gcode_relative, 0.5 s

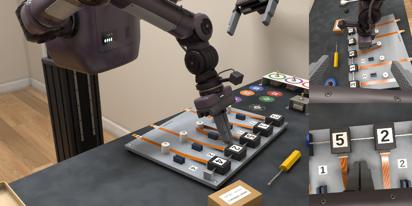R 547 -42 36, 40 -2 -92, -5 -100 0, 1. L 499 146 283, 10 -75 -65, -92 19 -36, 110. Camera 917 -790 485, -58 71 -39, 79 62 -3

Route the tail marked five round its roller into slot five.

T1 G91 G1 X-5.2 Y0.5 Z0.1 A0.0 B0.2 C0.0 S11.1
